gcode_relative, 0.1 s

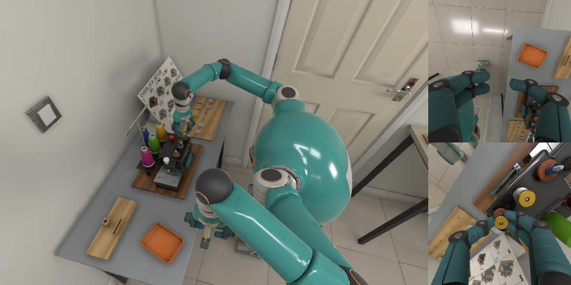R 498 -22 185, 0 0 -100, 64 77 0, 15, tips 0 -16 145, 12 16 146, -12 17 147. L 233 412 313, 1 0 -100, 100 8 1, 30, tips 0 24 129, 12 -23 131, -12 -23 131. Base. Camera 179 618 918, 17 -64 -75, -95 -30 4

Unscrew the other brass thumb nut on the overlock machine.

T1 G91 G1 X-0.4 Y0.2 Z0.0 A0.2 B-0.1 C12.2 S0.2
T2 G91 G1 X0.0 Y0.0 Z0.0 A0.0 B0.0 C0.0 S29.6
